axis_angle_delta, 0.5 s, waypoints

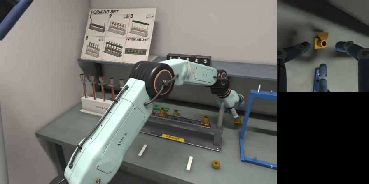R 654 -377 80, 47 -43 -77, -34 -90 29, 56, tips 0 -36 146, 31 18 147, -31 18 147. Base. Camera -235 -282 558, 82 37 -42, 40 -92 -3

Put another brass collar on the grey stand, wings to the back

position: 1.1 -1.5 -0.7; rotation: 1.00 0.04 -0.08 2.5; gripper: 5.6; thumb: 0.0 0.0 0.0; index: 0.0 0.0 0.0; middle: 0.0 0.0 0.0
base: 0.0 0.0 0.0
